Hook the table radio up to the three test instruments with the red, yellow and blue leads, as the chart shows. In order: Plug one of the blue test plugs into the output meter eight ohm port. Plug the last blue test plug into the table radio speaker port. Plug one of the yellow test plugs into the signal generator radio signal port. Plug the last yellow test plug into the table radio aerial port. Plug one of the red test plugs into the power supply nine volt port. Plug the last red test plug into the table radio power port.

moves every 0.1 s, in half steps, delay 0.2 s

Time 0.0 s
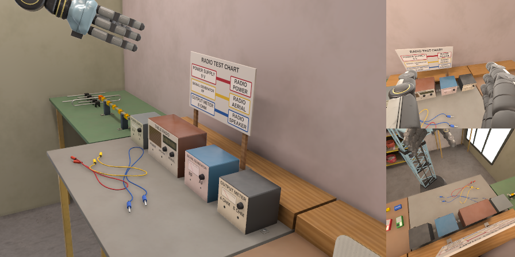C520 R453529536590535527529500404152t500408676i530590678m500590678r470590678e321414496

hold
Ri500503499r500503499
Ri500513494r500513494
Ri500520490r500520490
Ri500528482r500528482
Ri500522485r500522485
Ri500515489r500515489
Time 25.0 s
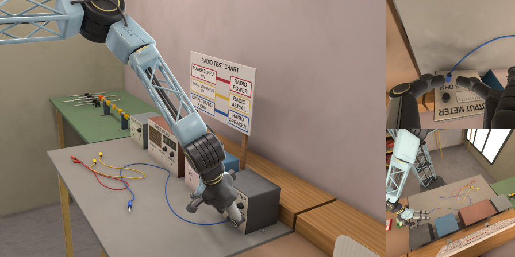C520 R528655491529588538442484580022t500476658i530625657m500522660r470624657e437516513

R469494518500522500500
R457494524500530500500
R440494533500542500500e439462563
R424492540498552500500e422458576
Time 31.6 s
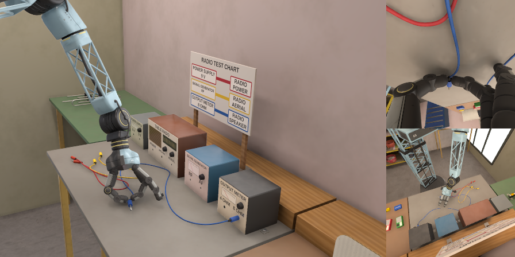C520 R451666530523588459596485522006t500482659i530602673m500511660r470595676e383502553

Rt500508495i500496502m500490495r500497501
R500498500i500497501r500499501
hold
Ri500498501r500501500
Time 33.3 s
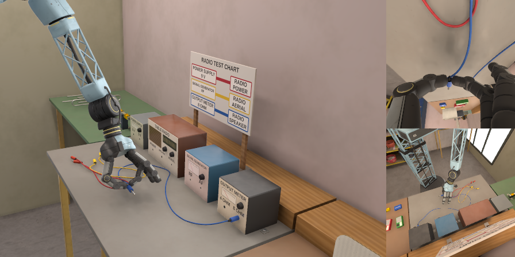C520 R449655537536588470582486556006t500482659i530594676m500512661r470594677e371490554

R490476543500440500500t500513491m500481488
R490482547500440500500t500514491m500479487
R493486550502442500500t500515490m500478486
R491492553502442500500
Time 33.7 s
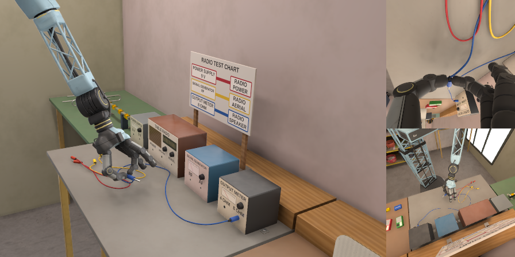C520 R447650546545588487552486584006t500482658i530594676m500512661r470594676e360487556

R489496557502442500500
R489500559500442500500
R491500559500442500500e463526512
R491502561502442500500
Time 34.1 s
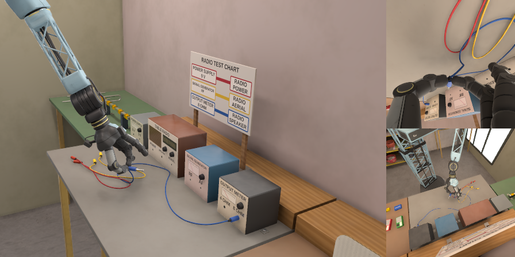C520 R445649558546588507513485598006t500482658i530594676m500512661r470594676e351489558

R491506563502444500500
R491512567502450500500
R493518568502454502500
R495524568502460502500
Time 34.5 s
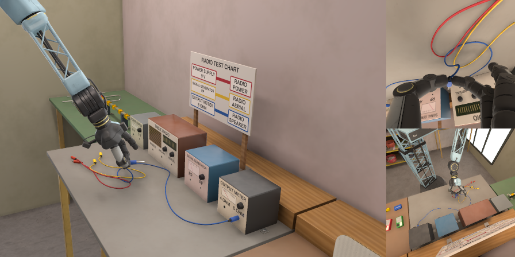C520 R443650571540588524474485595006t500482658i530594676m500512661r470594676e347495560

R501528566500466500500
R509528562500474500500e518536505
R519528555502482500500
R526524545502490500500
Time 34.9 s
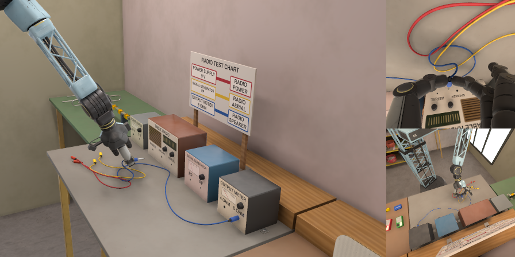C520 R443655585532589533452485586006t500482658i530594676m500512661r470594676e350501561

R532520536502494500500
R533514526
R529510519t500514491m500481488
R523506513t500510493i500498501m500486492r500498501
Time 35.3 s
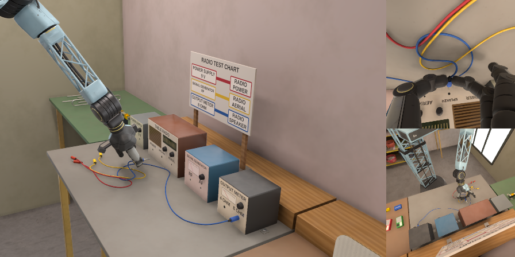C520 R449660593531588536447485583006t500482658i530594676m500512661r470594676e357506561

R514504509t500508495m500490495
R508502506i500499500
Rr500501500
R500500500t500507495i500501499r500501500
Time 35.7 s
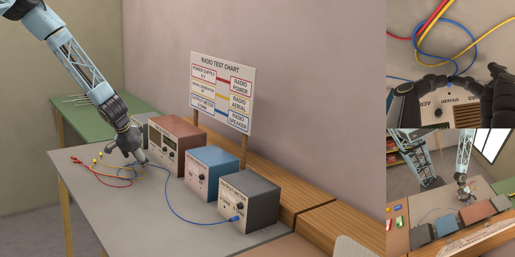C520 R452661595531588536447484583006t500483658i530593677m500512662r470593677e361507560

Rt500507496m500487492
hold
Ri500511495r500513493
Ri500514493
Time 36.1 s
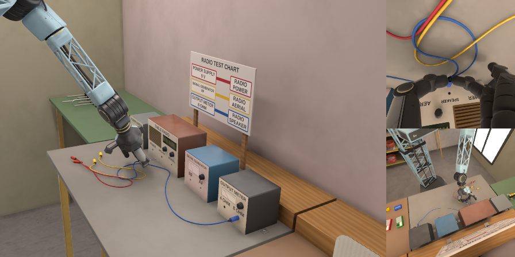C520 R452661595531588536447484583006t500483658i530593676m500512662r470594677e361507560

Ri500513493r500513493
Ri500513492r500513492
Ri500513491r500513491
Ri500512491r500512491
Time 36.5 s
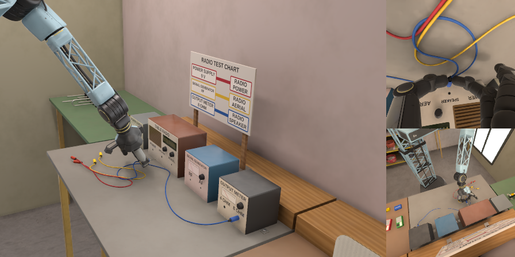C520 R452661595531588536447484583006t500483658i530608669m500512662r470609669e361507560

Ri500510492r500512490
Ri500507495
hold
hold
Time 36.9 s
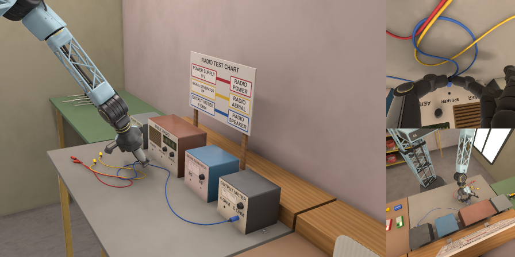C520 R452661595531588536447484583006t500483658i530621659m500512662r470623658e361507560

R504498502500498500500
R508496506500496500500
R515492511500494500500
R519492513502494498500
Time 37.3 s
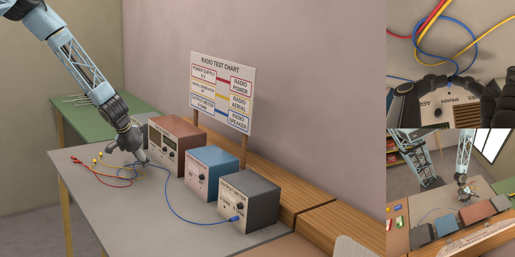C520 R453660596530588536446484583006t500483658i530623658m500512662r470625656e362507560

R521494513502496498500
R516500509
R510500507500498500500
R506502504
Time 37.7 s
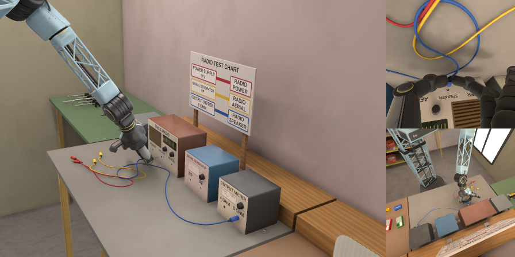C520 R456659598530588538443484581006t500483658i530623658m500512662r470625656e364507560

Re496508502
hold
hold
hold
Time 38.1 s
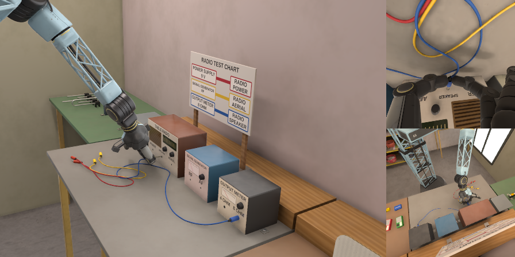C520 R457660599529588538443484580006t500483658i530623658m500512662r470625656e365508560

R500500500
R502502502
R504502504
R506504504
R506502506
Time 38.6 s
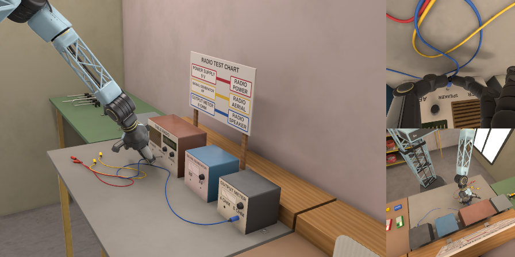C520 R458660599530588538443485580006t500483658i530623658m500512662r470625656e366509560

R506502506
R508500506
R510500505
R510500507
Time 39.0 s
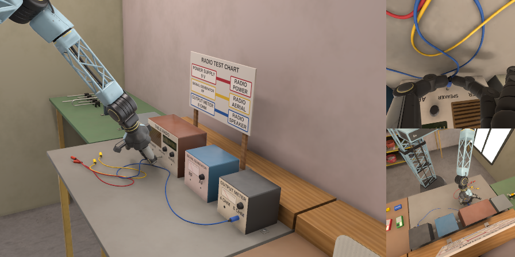C520 R459660600530588538443485581006t500483658i530623658m500512662r470625656e367509559

R510500507
R512498507
R512498507
R512498505
